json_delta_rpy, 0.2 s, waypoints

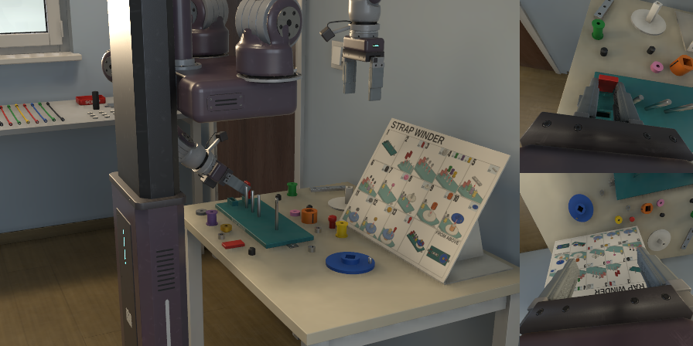R 332 -105 358, 0 0 -100, 0 100 0, 94. L 193 261 45, 79 0 -61, -1 -100 -1, 27. Base. Camera -543 -1440 629, 40 87 -28, 91 -42 0

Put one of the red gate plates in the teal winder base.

{"right": {"position": {"x": 0.1, "y": 0.1, "z": 0.0}}, "left": {"position": {"x": 0.1, "y": -0.4, "z": -5.2}, "rotation": {"roll": 0.0, "pitch": 0.1, "yaw": 0.0}, "grip": 0.00}}
